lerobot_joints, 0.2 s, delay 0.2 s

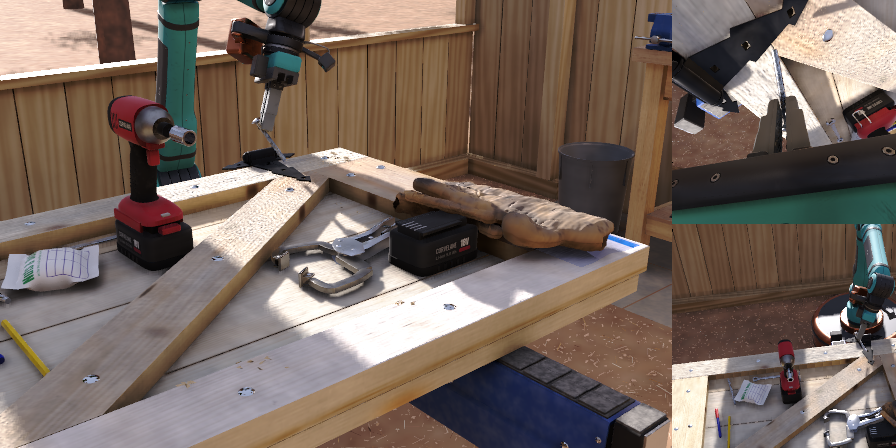R joints 7 14 84 -22 74 105, 820 -169 975, 12 -38 -92, 94 -25 23, 6. Camera 1966 -897 1292, -74 57 -35, 61 79 -2
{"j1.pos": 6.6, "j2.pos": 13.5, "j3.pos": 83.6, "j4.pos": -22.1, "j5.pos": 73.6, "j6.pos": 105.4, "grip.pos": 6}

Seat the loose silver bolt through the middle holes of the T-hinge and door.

{"j1.pos": 0.2, "j2.pos": 12.5, "j3.pos": 88.8, "j4.pos": -38.4, "j5.pos": 75.5, "j6.pos": 107.8, "grip.pos": 0}
